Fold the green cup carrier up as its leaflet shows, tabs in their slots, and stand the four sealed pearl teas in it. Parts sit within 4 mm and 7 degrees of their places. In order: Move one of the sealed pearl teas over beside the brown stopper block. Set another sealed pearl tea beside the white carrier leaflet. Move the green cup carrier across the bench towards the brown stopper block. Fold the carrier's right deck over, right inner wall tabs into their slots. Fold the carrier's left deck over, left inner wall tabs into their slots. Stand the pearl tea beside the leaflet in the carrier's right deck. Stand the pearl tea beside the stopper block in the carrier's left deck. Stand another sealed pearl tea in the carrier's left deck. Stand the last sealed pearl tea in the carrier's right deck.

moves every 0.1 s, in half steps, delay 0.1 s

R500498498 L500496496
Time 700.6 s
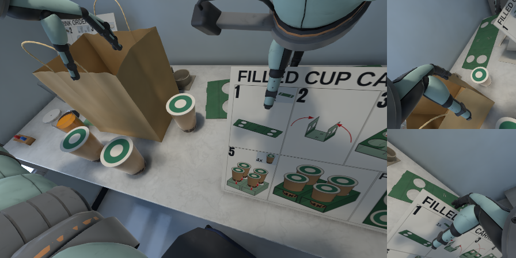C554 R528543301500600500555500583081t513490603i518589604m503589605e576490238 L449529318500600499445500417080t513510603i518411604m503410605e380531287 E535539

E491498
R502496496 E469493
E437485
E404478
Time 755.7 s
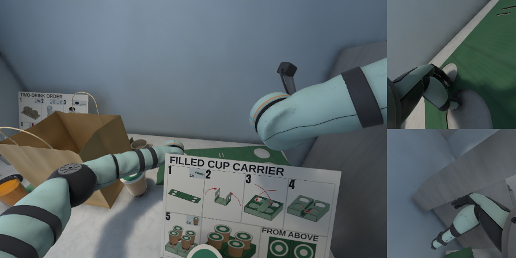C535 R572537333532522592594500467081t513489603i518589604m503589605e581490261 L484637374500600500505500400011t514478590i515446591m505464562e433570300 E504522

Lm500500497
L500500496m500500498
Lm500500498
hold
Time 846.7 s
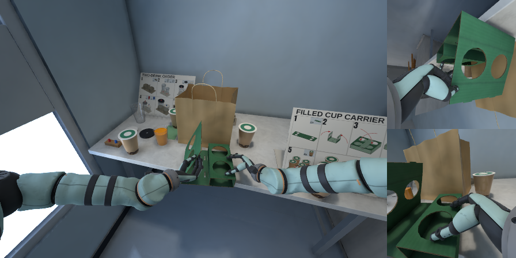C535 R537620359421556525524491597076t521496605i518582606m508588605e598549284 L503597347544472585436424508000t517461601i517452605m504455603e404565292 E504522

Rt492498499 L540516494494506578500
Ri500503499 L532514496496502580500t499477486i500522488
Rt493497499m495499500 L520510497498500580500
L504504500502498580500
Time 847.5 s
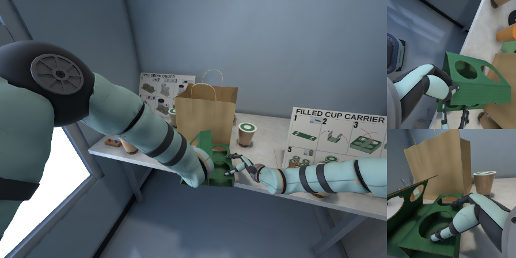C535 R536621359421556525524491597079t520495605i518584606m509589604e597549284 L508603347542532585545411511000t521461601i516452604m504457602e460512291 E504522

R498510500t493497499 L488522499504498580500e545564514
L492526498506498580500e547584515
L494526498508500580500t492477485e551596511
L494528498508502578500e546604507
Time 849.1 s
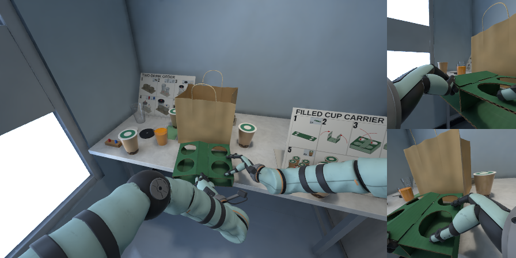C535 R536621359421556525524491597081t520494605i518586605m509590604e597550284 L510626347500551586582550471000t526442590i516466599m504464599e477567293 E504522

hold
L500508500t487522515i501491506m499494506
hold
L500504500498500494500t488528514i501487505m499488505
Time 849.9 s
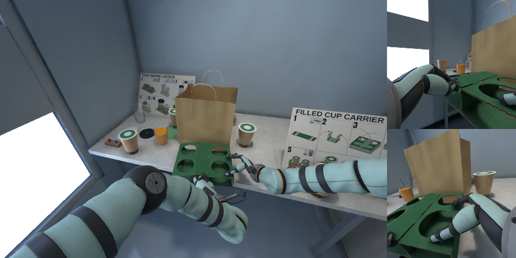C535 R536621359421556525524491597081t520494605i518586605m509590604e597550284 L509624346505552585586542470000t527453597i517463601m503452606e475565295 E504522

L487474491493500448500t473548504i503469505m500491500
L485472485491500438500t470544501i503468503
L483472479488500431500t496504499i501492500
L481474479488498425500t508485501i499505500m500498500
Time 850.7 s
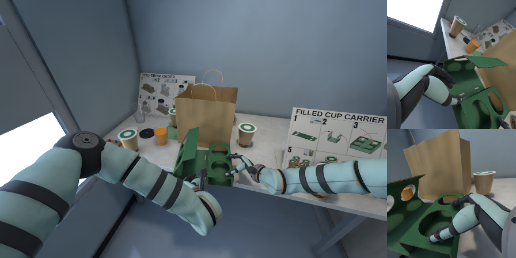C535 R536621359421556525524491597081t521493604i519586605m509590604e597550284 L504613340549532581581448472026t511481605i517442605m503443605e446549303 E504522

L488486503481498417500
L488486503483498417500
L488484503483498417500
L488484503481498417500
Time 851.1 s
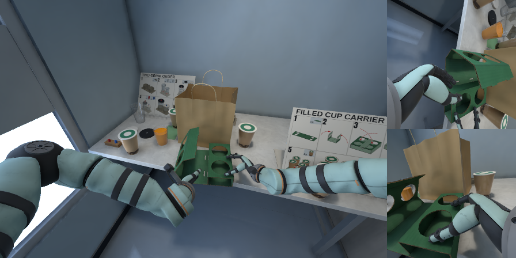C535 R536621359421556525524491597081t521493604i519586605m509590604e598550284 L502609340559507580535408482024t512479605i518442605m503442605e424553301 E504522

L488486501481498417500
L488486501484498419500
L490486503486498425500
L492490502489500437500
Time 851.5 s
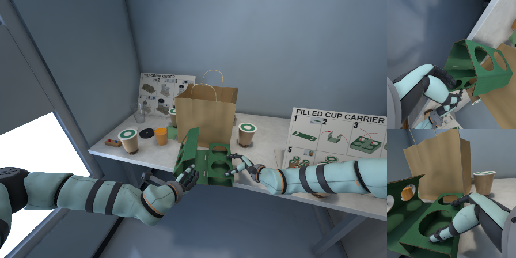C535 R536621359421556525524491597081t521493604i519586605m509591604e598550284 L500605340553481583477403492024t512479605i518442605m503442605e407564294 E504522

L492494500492500454500
L496496500494500472500
L498498500
hold
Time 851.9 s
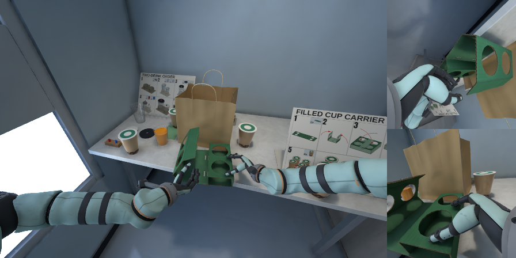C535 R536621359421556525524491597081t521493604i519586605m509591604e598550284 L498604340546471584451413497024t512479605i518442605m503442605e401575287 E504522

hold
hold
L496496508500500506500t501499500i500502500m500501500
L491492517503500512500t501491498i500505499m500503499
L487490527503502518500t500497500i500502500m500502500
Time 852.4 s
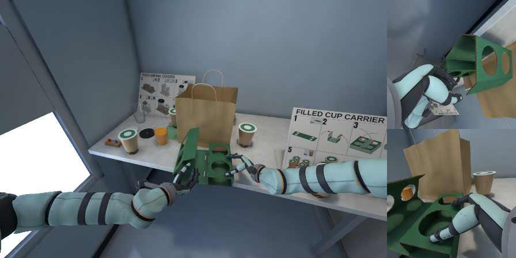C535 R536621359421556525524491597081t521494604i519586605m509591604e598550284 L498604341546471584452413496023t512479605i518443605m503443605e400575287 E504522

L486488535503504522500t500494498i500503499m500502499
L490490537501502516500t501486495i500509497m500505498
L496492532501500510500t500499500i500503500m500504500
L501496524t500501502m500503501
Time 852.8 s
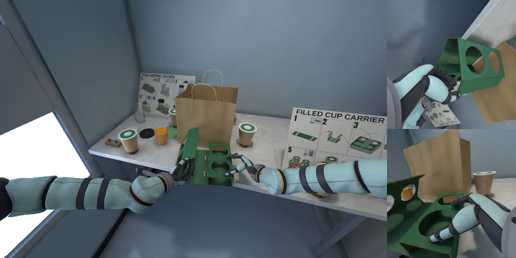C535 R536621359421556525524491597081t521493604i519586605m509591604e598550284 L495602348551476582463407496010t513470603i518448604m503446604e401565290 E504522

L503498518t499509502i500499502m500502501
Lt500506501i500502501m500504500
Li500503500m500505500
Li500505500
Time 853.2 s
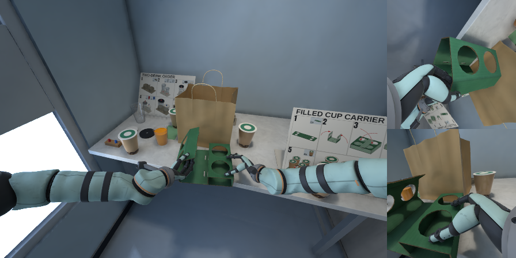C535 R536621359421556525524491597081t521493604i519586605m509591604e598550284 L495602351552477582465406495011t512474604i518450605m503450605e402564291 E504522

Li500505500m500504500
Li500505500m500505500
Lt500499500i500505500m500503500
Lt501488497i500506497m500502498
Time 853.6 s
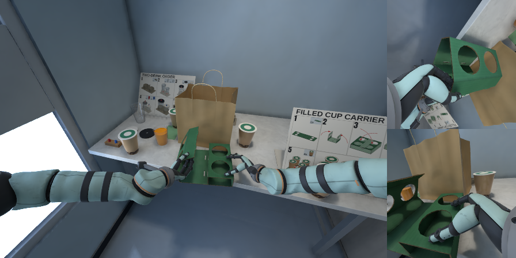C535 R536621359421556525524491597081t521493604i519586605m509591604e598550284 L495602351552477582465406495007t513475604i518455605m503455605e402564291 E504522

Lt500497500i500502500m500502500
Lt500498500
Lt501489496i499509496m500503499
Lt503475489i498519490m501507495
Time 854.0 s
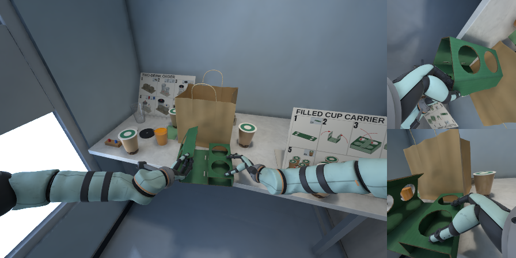C535 R536621359421556525524491597081t521494604i519586605m509591604e598550284 L495602351552477582465406495002t513472604i518457606m503458605e402564291 E504522

Lt505467482i497524485m501510493
L500500500
Lt504468482i497524486m500510495
hold
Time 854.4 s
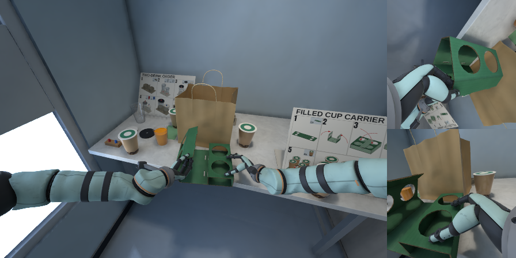C535 R536621359421556525524491597081t521494604i519586605m509591604e598550284 L495602351552477583465406495000t514469603i518459605m504460603e402564291 E504522

Li497524485
L500500500500500504500
L502500500499500514500
L506502500498502528500
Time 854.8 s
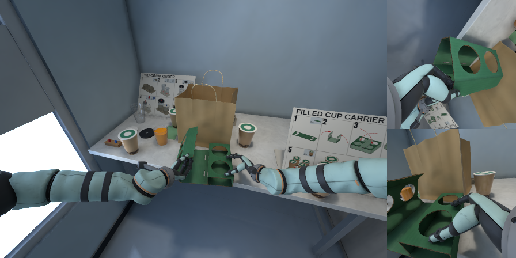C535 R536621359421556525524491597081t521494604i519586605m509591604e598550284 L495602351552477582466406495000t513470604i518460605m504461604e402563291 E504522

L508506500496502544500
L510508497497500556500
L510510497495498564500
L508512498496498568500
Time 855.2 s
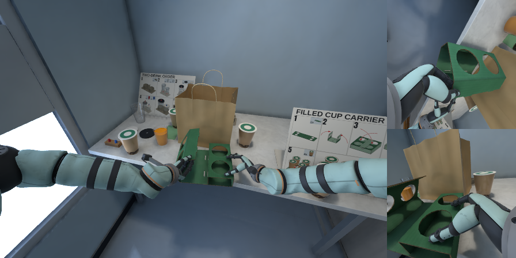C535 R536621359421556525524491597081t521493604i519586605m509591604e598550284 L497604351557496582496400499000t514469603i518460605m504461604e411549297 E504522

L508514498498496568500
L508516500500496568500
L506516500502496568500
L504514500506494568500
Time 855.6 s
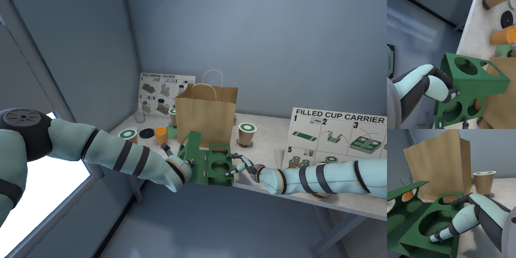C535 R536621359421556525524491597081t521494604i519586605m510591604e598550284 L498608351550526583544410502000t514469603i518459605m504461604e431534301 E504522

L502516500506494568500
L502516498506494568500
L500514498508494566500
L500514500510496566500
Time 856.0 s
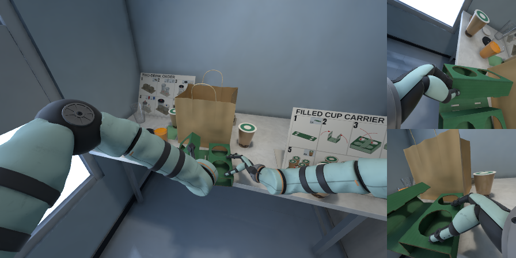C535 R536621359421556525524491597081t521494604i519586605m510591604e597550284 L498612351529545585582443502000t514469603i518459605m504461604e454532300 E504522

L498512500512496567500i497525484m500508495e577556482
L498510500512498565500e550576491
L496510500511498559500e530584494
R496512498 L496510500509498550500e518572493
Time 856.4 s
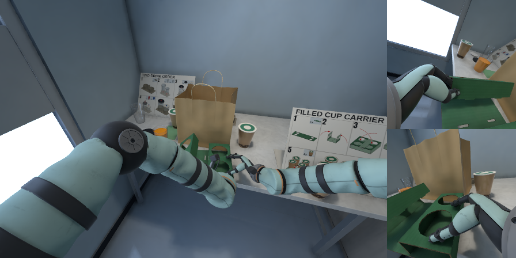C535 R536621359421556525524491597081t521494604i519586605m510591604e597550284 L497615351504548587599489502000t514469603i518459605m505461604e470543298 E504522

L496506500508500536500e510556495
L496504500505500522500
hold
hold
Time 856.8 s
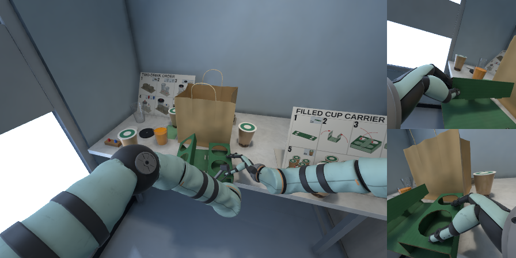C535 R536621359421556525524491597081t521493604i519586605m510590604e597549284 L496616351491544589599517502000t515469603i518459605m505461604e473553297 E504522

L502502500500504504500t501469482i497525485
L510506497499510510500e498520498
L518514497497518516500e490534501
L524520497497526520500t501470483i497527483e490538501
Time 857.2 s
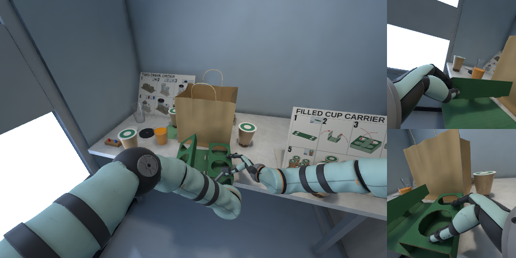C535 R536621359421556525524491597081t521493604i519586605m510590604e597550284 L497617351492544589598521498000t515468603i518458605m505461604e473555297 E504522

L528524494495530522500e494532500
L528526494493532522500i497526484m500507495e490530501
L526530497491530519500i497527483m500506496e484532501
L520528497491526513500i497526484m500504497e486526501
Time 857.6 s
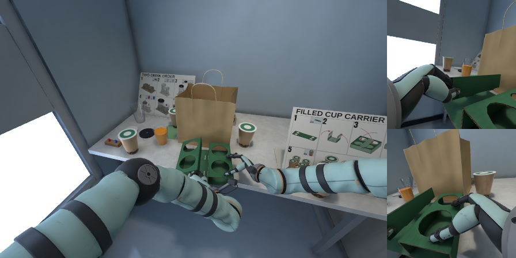C535 R536621359421556525524491597081t521494604i519586605m510591604e597550284 L504622350503547588591535478000t517468603i517458605m504463603e471563297 E504522

L514522497492520508500t498470482m501502499e488518503
L508514498494514506500e490512503
L504508500t496470483m501501500
hold
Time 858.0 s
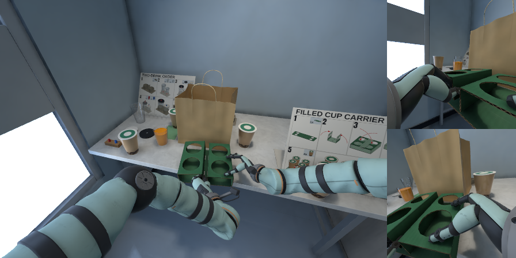C535 R536621359421556525524491597081t521493604i519586605m510591604e597550284 L508628350512552585584540464000t518468603i517458606m504464602e469567297 E504522

hold
L500500500498502504500
L502502500498502508500t495470483
L502504500498502508500
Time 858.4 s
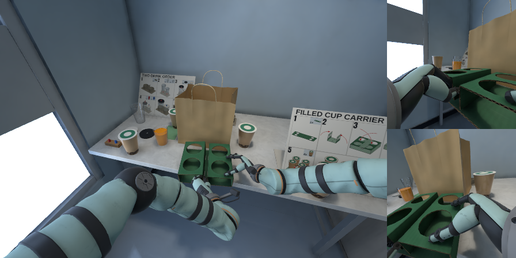C535 R536621359421556525524491597081t521493604i519586605m510591604e597550284 L508629350512552585584541463000t518468603i517458606m504464603e469568296 E504522

L502502500500502508500
Lt494470482
L500500500
L498500500496500502500
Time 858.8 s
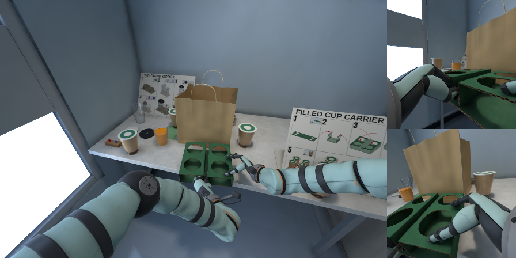C535 R536621359421556525524491597081t521494604i519586605m510591604e597550284 L509629350509552585581545464000t518468603i517458606m504464603e471570296 E504522

Lt493470482m500501499
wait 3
Lt492470483i496527483m500501500
L498500498
hold
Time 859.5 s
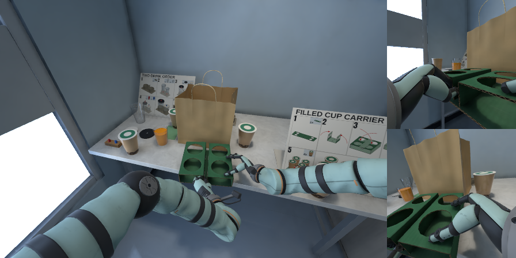C535 R536621359421556525525491597081t521494604i519586605m510591604e597550284 L508629350509552585581545464000t517468603i518457606m504463603e471570295 E504522

hold
Lt491471482
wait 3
L500500498
L500502498
L500504498t490471483m499500500
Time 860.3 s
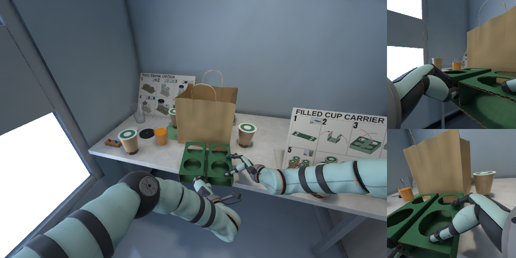C535 R536621359421556525524491597081t522493604i519586605m510591604e597550284 L508630350509552585582545464000t517467603i518457606m504463603e471570295 E504522

L498506498
L498506500
L498506500m500501500e494510502
Le490510503
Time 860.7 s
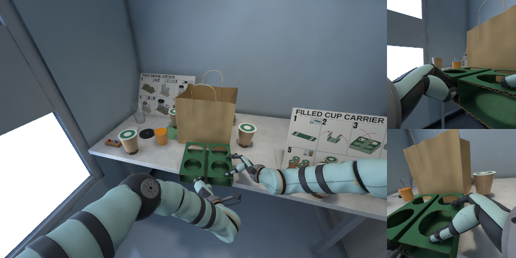C535 R536621359421556525524491597081t522494604i519586605m510591604e597550284 L509631350509552585581545464000t517467603i518456606m503462604e471571295 E504522

Lm501502499
hold
hold
L496504500498504500500
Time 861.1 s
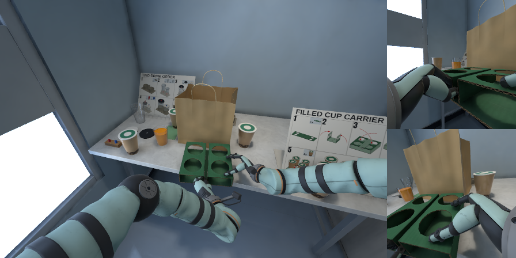C535 R536621359421556525524491597081t522494604i519586605m510591604e597550284 L509631350509552585581545464000t517467603i518456606m504462604e470572295 E504522

R496512496496502500500 L494504502m500501500
R494510496496506500500 L492504504498506502500
R492510496496508500500 L490504507498510502500
R490510497496510498500 L488504509496510500500
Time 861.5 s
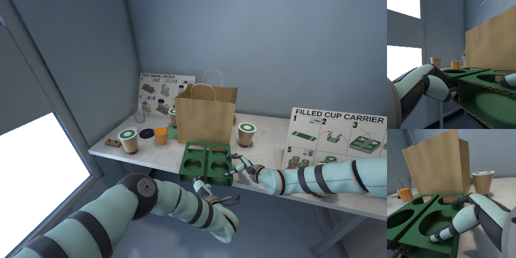C535 R536621359422556527527491596081t521494604i519586605m509591604e596549285 L508631350511552585580546461000t517467603i518456606m504462604e469572296 E504522

R490510497496510498500 L487504511496510500500e479496511
R490510497496510500500 L487504511498512502500e475502511
R490510499496510500500 L489504513498512502500e476500509
R492510500496510500500 L489504513498510500500
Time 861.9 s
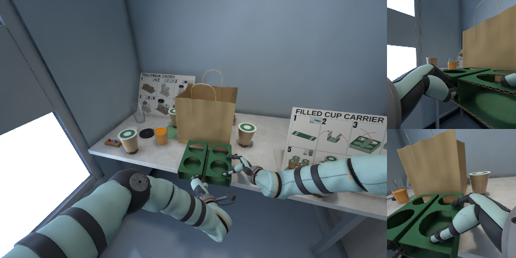C535 R535621359424556533534492594081t520493604i518586605m509591604e594547286 L507631352518552584577546455000t517467603i518456606m504462604e465570298 E504522

R492510500496508500500 L489504513496510500500
R494510498496506500500 L491504511
R494510498496504498500 L492504508498504502500e486504503
L494504506498504502500e488508503
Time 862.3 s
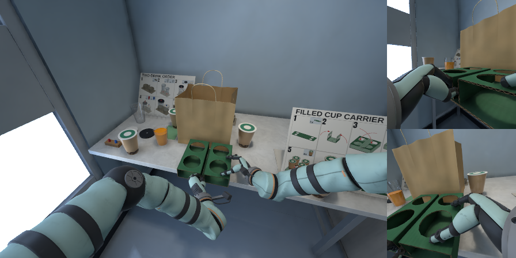C535 R534621359426556537539492592081t520493604i518586605m509590604e592547287 L506631353522552582575545451000t517467603i518457606m504462604e462569299 E504522

R496510500496502500500
hold
R498510500498500500500
hold
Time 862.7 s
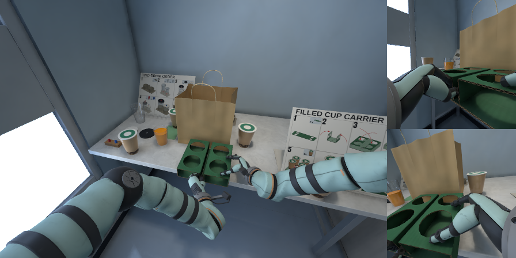C535 R534621359426556537540492591081t520493604i518586605m509590604e592546287 L505631354523552582574546451000t517467603i518457606m504462604e461570299 E504522

hold
L496504504496502492500
L494504504495506482500
L492506504492510472500
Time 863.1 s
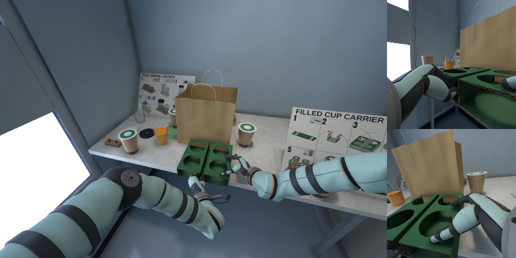C535 R534621359426556537540491591081t520493604i518586605m509590604e592546287 L506631354526551582576542450000t517467603i518457606m504462604e460570299 E504522

L492506504490510464500t494477489i497522489m500500499
L494506504490510464500t497492497i499507497m500500499
L496504502492510466500t501500500i500499500m501500500
L496504502492508470500t500500499i500498500m500499500
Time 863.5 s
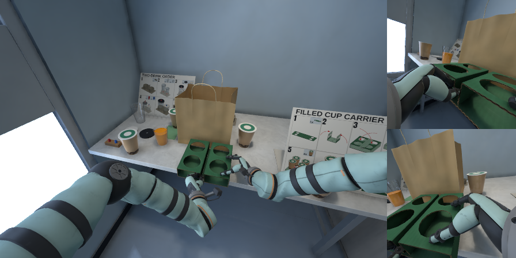C535 R534621359426556537540491591081t520493604i518586605m509590604e592546287 L505631354542547578580522444000t516469604i518457606m504461604e454567301 E504522

L498502502495506476500t500500499i500497500m500499500
R496510498 L500498502497506482500t499501499i500497500m500498500
L500498500497504486500t498503500i500494500m500494500
L500498500497502490500t497504501m500490500
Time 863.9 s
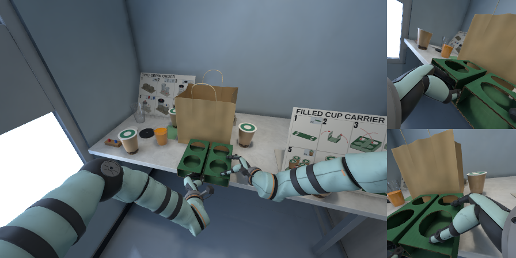C535 R534621359426556537540491591081t520493604i518586605m509590604e592546286 L506631354554540574579506439002t517471603i518454606m504459605e450566302 E504522

Lt496505501m499490500
R496508498 L500498498t496506502m499495501
R498504498 L498498492t496506501m499499501
R498492498 L495498476t496506501
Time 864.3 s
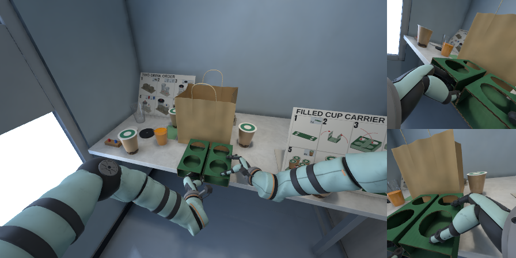C535 R534621358426557537540492591081t520493604i518586605m508590604e592546286 L506631353556538574579502439011t513472604i518449606m504449605e449566302 E504522

R500476494498502500500m496497501 L488494463t497511501i500496500m500497500
R511458483500508502500t496499500i500501500m498498501 L471484453t498517500i500491500m500491500
R528448470504516504500t498498499i500502499m499501500 L449476455502500498500t501515500i500486500m500486500
R556460453508532506500t499498499i500503499m499502500 L421472476504498498500t502514500i500483500m500483500
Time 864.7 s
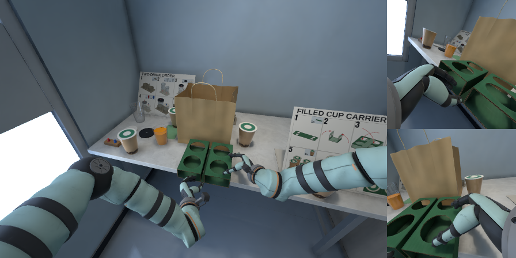C535 R536614355427556540543492590081t513491604i518586605m504588605e594541284 L501629344556539573579502439029t510485605i518444606m503443605e444565301 E504522

R579478438510548507500 L396472504506498496500t502514500i500482500m500482500e424460504
R594492431515558511500 L383474526506498496500t501515500i500482500m500482500e420452498
R602500426517564511500 L376478541504498496500t501515499i499485500m500482500e419450492
R606502426517566511500 L376480547504496496500i499489498m500486499e417460484
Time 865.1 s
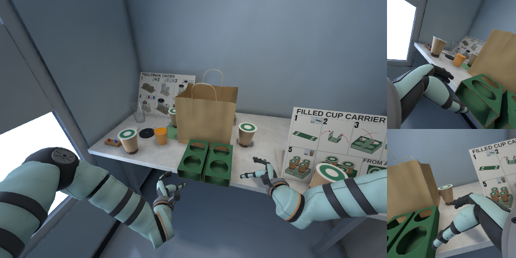C535 R555610344444547569573489567081t513490603i518589604m503589605e605540277 L479623346556534575580501440070t512504605i518421606m503421606e428558301 E504522

R606504426517568511500 L376480547504496496500i500493498e404476473
R604502426519568511500 L376478547504498496500e398486461
R604502428519566511500 L374480547506498496500m500499500e403492455
R606502432517562511500 L374480547i500499500e422492456
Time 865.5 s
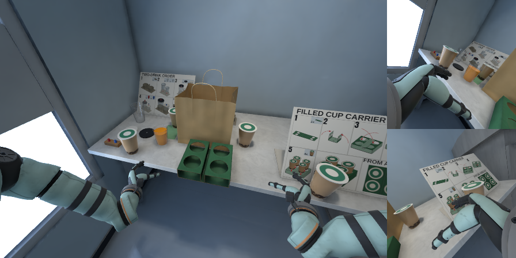C535 R580610330481534592597492523081t512490603i518589604m503589605e616551267 L451619355556530577581500441080t513510603i518412604m503410605e407551294 E504522

R609504438515556509500 L376480547504498498500e434492458
R609506446512546505500 L378478547506496496500
R604506452510536503500 L378480547504496496500e456500464
R580504464506524504500 L384480544504498496500
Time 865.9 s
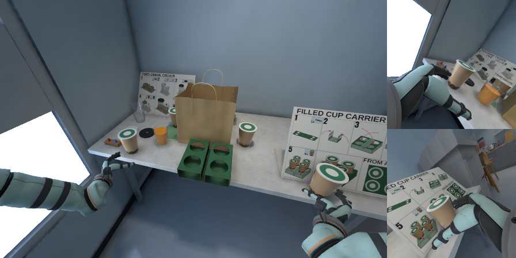C535 R605611319515525596599498485081t512490603i518589604m503589605e624557256 L424615365555526579582501442080t513510603i518411604m503410605e392548284 E504522

R551502477504516502500 L392480540504498496500
R525500489 L418486531
R510500495 L447490519502498500500
L474492507
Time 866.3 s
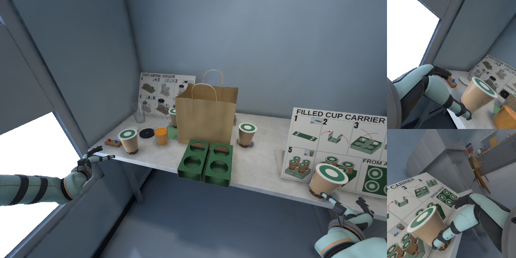C535 R616612316524522595597500476081t512490603i518589604m503589605e627556251 L403612372555523580582500443080t513510603i518411604m503410605e386549278 E504522

hold
L500496498
hold
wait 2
L504496498
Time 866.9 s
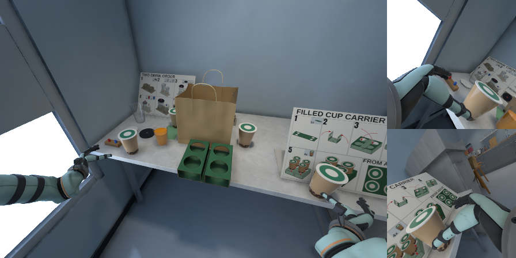C535 R616612316524523594597500476081t512490603i518589604m503589605e627556251 L401612373555523580583500444080t513510603i518411604m503410605e386549278 E504522

R498496498
hold
hold
hold
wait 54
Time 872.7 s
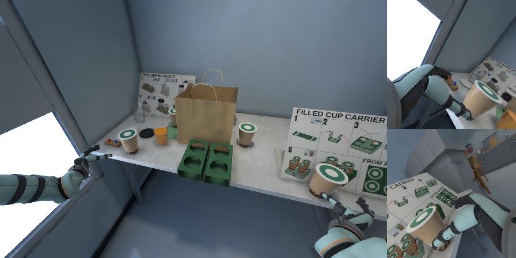C535 R616612316524523594597500476081t512490603i518589604m503589605e627556251 L401612373555523580583500444080t513510603i518411604m503410605e386549278 E504522

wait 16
R503502512 L508498506
R508506530 L517498517
R513510549 L528502533
R518512565 L539504546
